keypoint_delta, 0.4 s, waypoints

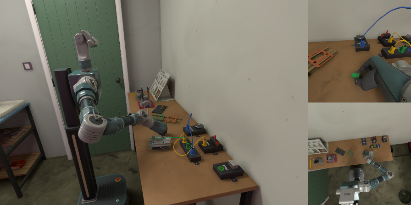R 31 566 969, 13 83 54, 97 1 -25, 1, tips 15 34 124, 16 58 125, 7 44 66, -10 41 58, -21 40 53. Base. Camera 581, -2 35 94, 100 5 0

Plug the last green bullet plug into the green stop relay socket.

R503480500498503496489503499t502516494i503485495m500501497r500500499l500501499 B500500500
